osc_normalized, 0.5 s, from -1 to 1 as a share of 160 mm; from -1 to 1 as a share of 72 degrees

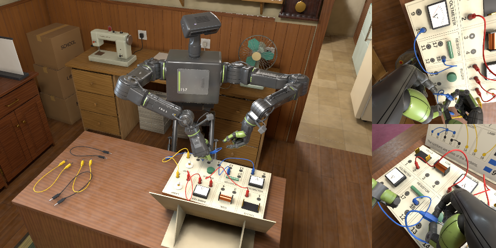R 425 114 900, -41 47 -78, 91 16 -37, 1, tips 18 35 106, 19 56 107, 7 45 63, -10 43 55, -22 42 51. L 421 181 969, 9 -88 -47, 16 -45 88, 12, tips 15 -28 125, 16 -66 125, 6 -43 74, -10 -40 66, -21 -39 60. Base. Camera 1494 65 1827, -81 -6 -58, -8 100 1

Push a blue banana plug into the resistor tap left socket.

[0.015, -0.004, -0.005, 0.065, 0.005, 0.209, 1.00, 0.000, 0.000, 0.000, 0.000, 0.000, 0.000, 0.000, 0.000, 0.000, 0.000, 0.000, 0.000, 0.000, 0.000, 0.000, -0.069, -0.041, -0.103, 0.048, 0.014, 0.160, 0.76, 0.000, 0.000, 0.000, 0.000, 0.000, 0.000, 0.000, 0.000, 0.000, 0.000, 0.000, 0.000, 0.000, 0.000, 0.000, 0.000, 0.000, 0.000]
